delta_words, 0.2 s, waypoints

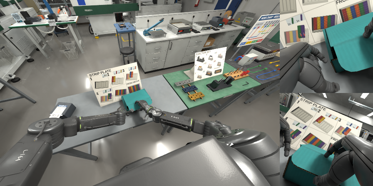R -24 632 392, -54 79 30, -30 -51 81, 30, tips 12 8 105, 13 65 106, 5 36 59, -8 35 52, -18 33 47. L -107 661 354, 32 93 20, 57 -2 -82, 33, tips 12 -8 105, 13 -71 105, 5 -36 62, -8 -34 55, -18 -33 50. Base. Head -19 50. Camera 728, 0 77 64, 100 0 0

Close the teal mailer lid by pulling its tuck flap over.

R right 15 up 14 near 14 tipaway 1 cw 4 close 3t501502500i500497500m500500501r500500501l500500500 L left 8 up 23 near 2 cw 2 close 1t500500500i500500500m500500500r500500500l500500500 B500500500 E500500
